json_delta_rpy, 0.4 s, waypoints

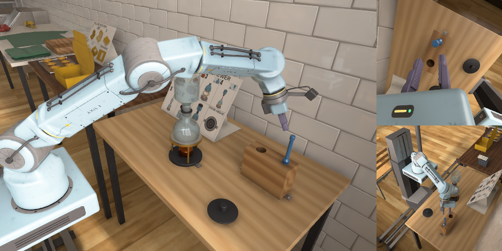R 675 -400 266, 25 -36 -90, -82 -57 1, 34. Camera 36 -697 641, 56 65 -51, 76 -64 2

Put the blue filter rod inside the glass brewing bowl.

{"arm": {"position": {"x": 9.7, "y": -7.2, "z": 0.0}, "rotation": {"roll": 0.3, "pitch": 0.4, "yaw": 0.4}}}
